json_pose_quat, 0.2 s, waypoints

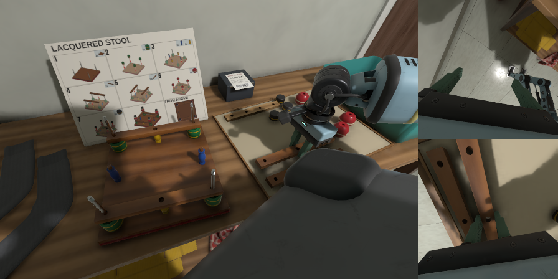R 311 -484 37, 0 0 -100, 96 -28 0, 28. L 303 547 156, 0 0 -100, 0 -100 0, 110. Base. Head -39 47. Camera 191 -50 467, 53 -43 -73, -63 -78 0
{"right": {"position": [0.311, -0.484, 0.037], "rotation": [0.001, 0.800, 0.600, 0.001], "gripper": 0.028}, "left": {"position": [0.303, 0.547, 0.156], "rotation": [0.000, -1.000, -0.001, 0.000], "gripper": 0.110}, "base": [0.000, 0.000, 0.000], "head": [-0.679, 0.819]}

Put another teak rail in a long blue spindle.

{"right": {"position": [0.322, -0.465, 0.072], "rotation": [0.001, 0.815, 0.580, 0.001], "gripper": 0.000}, "left": {"position": [0.303, 0.548, 0.156]}, "head": [-0.678, 0.819]}
